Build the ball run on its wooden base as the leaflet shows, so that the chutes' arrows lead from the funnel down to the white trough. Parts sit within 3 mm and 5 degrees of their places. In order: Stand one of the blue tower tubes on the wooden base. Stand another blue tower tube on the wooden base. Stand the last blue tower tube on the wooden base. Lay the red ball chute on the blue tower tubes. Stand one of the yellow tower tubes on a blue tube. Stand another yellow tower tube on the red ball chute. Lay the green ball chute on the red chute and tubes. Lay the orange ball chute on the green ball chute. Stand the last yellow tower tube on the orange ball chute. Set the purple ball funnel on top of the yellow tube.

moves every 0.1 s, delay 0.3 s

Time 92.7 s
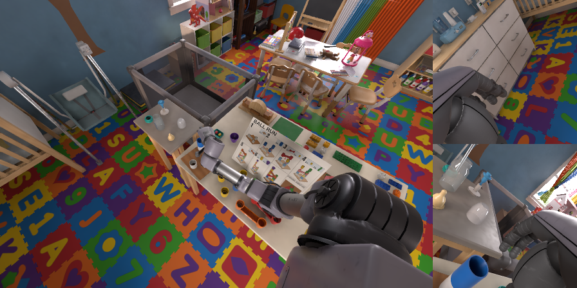C557 R486690378497595531459471586064t515507624i524586626m505586625r489540565l473538558e553652287 L419690180493600505598506516096t515512623i526395624m505394625r484394622l460398603e518646141 E444558

R534509458500495501500
R534509459500494501500
R534508459500494500500
R534508459499494500500
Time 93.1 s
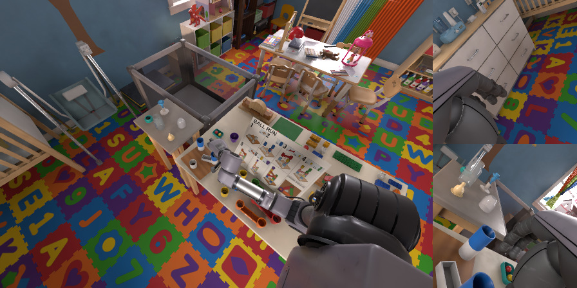C557 R500692360494595531452471583064t515507624i524586626m505586625r489540566l473538559e574653274 L419690180493600505598506516096t515512623i526395624m505394625r484394622l460398603e518646141 E444558

R534508458499494501500
R534508459500494501500
R532511462500495501500
R528515466500496501500
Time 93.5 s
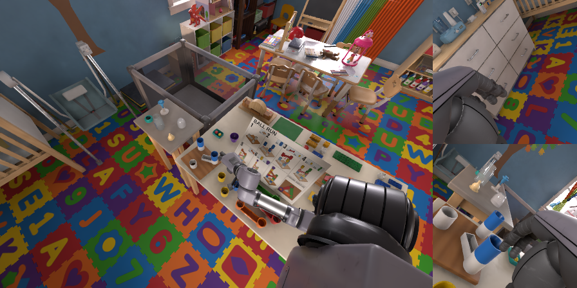C557 R515696342491595530445470578064t515507624i524586626m505586625r489540566l473538559e594647261 L419690180493600505598506516096t515512623i526395624m505394625r484394622l460398603e518646141 E444558

R519521478500497500500
R510524488499498500500
R503517496
hold
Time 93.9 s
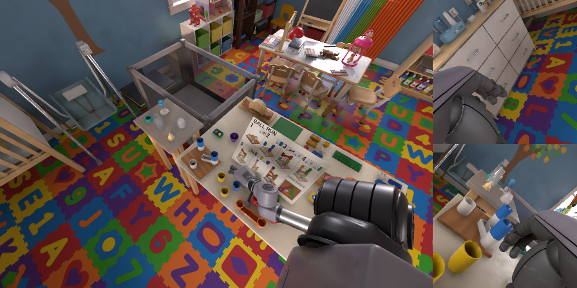C557 R527701326488595530440469574064t515507624i524586626m505586625r489540566l473538559e609636251 L419690180493600505598506516096t515512623i526395624m505394625r484394622l460398603e518646142 E444558

hold
hold
hold
hold
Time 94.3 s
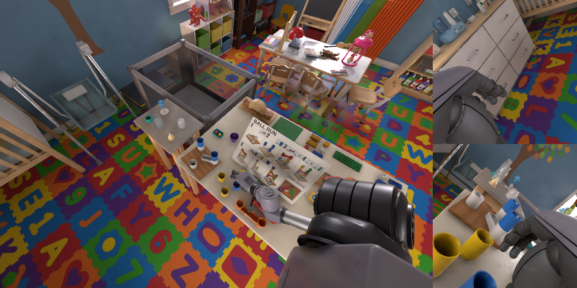C557 R529706324488595529439470573064t515507624i524586626m505586625r489540566l473538559e610635251 L419690180493600505598506516096t515512623i526395624m505394625r484394622l460398603e518646142 E444558

R500499501
hold
hold
hold
R500511500t500504500i500498500m500497500
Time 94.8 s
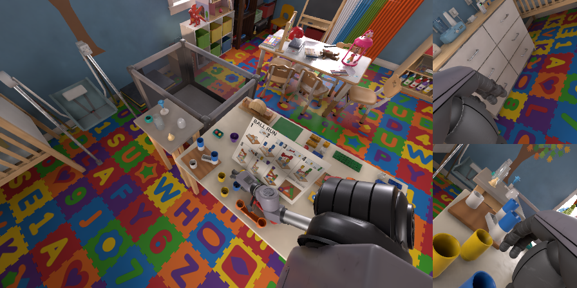C557 R529706325488595529439470574064t515507624i524586626m505586625r489540566l473538559e610635251 L419690180493600505598506516096t515512623i526395624m505394625r484394622l460398603e518646142 E444558

R499522499t500505500i500497500m500495500
R499525499m500495500
R500523499t500504500i500496500m500495500
R500519500t500504500m500495500
R500515500t500504500i500496500m500495500
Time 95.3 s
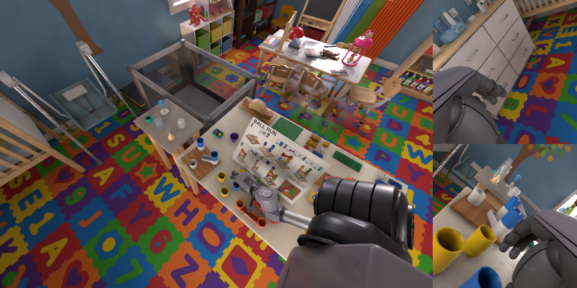C557 R529711325488595529439470574059t515510624i524584626m505584625r489540566l473538559e609637252 L419690180493600505598506516096t515512623i526395624m505394625r484394622l460398603e518646142 E444558

R500508500t500504500i500495500m500495500
Rt500504500i500495500m500495500
Rt500504500i499494500m500495500
R500500500t499504500i499493499m500495500
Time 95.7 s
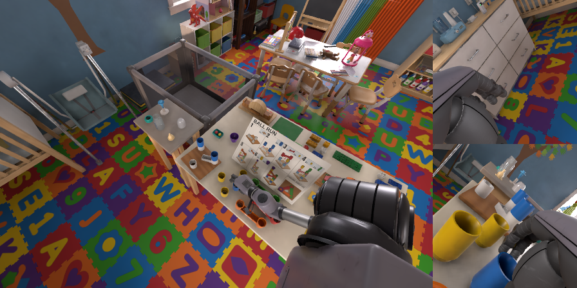C557 R528719324488595529440470574049t515515624i524580626m505578625r489540566l473538559e607639255 L419690180493600505598506516096t515512623i526395624m505394625r484394622l460398603e518646142 E444558

Rt499499500i499493500m500499500
Ri499494500
Rt501505499i500499499m500498499
Rt501512498i500498499m500495499r500501498l500500498
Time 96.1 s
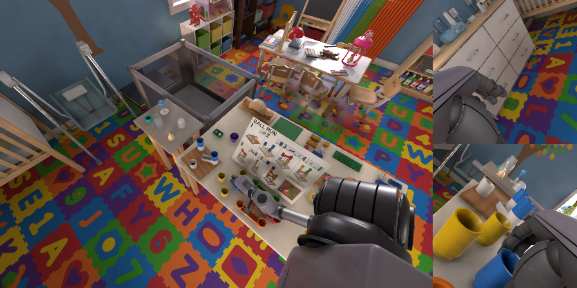C557 R528720324488595529439470574040t515518625i523573626m505573626r489540566l473538559e607639256 L419690180493600505598506516096t515512623i526395624m505394625r484394622l460398603e518646142 E444558

Rt501514498i500498499m500495499r500500497
Rt501509499m500496499l500500497
R500492500t501510499i500495499m500495498r500500497
R500479500m500494498r500500497l500500498
